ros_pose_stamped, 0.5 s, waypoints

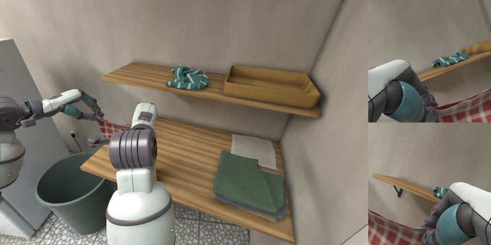R 672 -106 1140, 51 33 -79, 82 9 57, 0, tips 21 47 154, 31 65 156, 6 64 156. L 672 103 1140, 52 -36 -78, -81 8 -58, 0, tips 23 -47 155, 31 -64 155, 6 -61 154. Base. Camera 246 -393 1504, 78 26 -57, 33 -94 2
right_pose: {position: {x: 0.6715, y: -0.1061, z: 1.1397}, orientation: {x: 0.602, y: 0.731, z: 0.308, w: 0.096}}
right_gripper: {position: 0.0000}
right_thumb: {thumb_x: 0.0214, thumb_y: 0.0473, thumb_z: 0.1545}
right_index: {index_x: 0.0312, index_y: 0.0650, index_z: 0.1557}
right_middle: {middle_x: 0.0058, middle_y: 0.0636, middle_z: 0.1556}
left_pose: {position: {x: 0.6719, y: 0.1030, z: 1.1399}, orientation: {x: -0.597, y: 0.730, z: -0.320, w: 0.092}}
left_gripper: {position: 0.0000}
left_thumb: {thumb_x: 0.0225, thumb_y: -0.0470, thumb_z: 0.1548}
left_index: {index_x: 0.0311, index_y: -0.0644, index_z: 0.1555}
left_middle: {middle_x: 0.0059, middle_y: -0.0610, middle_z: 0.1539}
base: {forward: 0.0000, left: 0.0000, turn_left: 0.000}

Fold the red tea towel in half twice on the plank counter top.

right_thumb: {thumb_x: 0.0233, thumb_y: 0.0706, thumb_z: 0.1467}
right_index: {index_x: 0.0291, index_y: 0.0485, index_z: 0.1498}
right_middle: {middle_x: 0.0064, middle_y: 0.0559, middle_z: 0.1517}
left_pose: {position: {x: 0.6719, y: 0.1031, z: 1.1400}, orientation: {x: -0.597, y: 0.729, z: -0.320, w: 0.092}}
left_thumb: {thumb_x: 0.0235, thumb_y: -0.0717, thumb_z: 0.1461}
left_index: {index_x: 0.0292, index_y: -0.0489, index_z: 0.1496}
left_middle: {middle_x: 0.0064, middle_y: -0.0560, middle_z: 0.1513}
base: {forward: -0.0001, left: 0.0000, turn_left: 0.000}
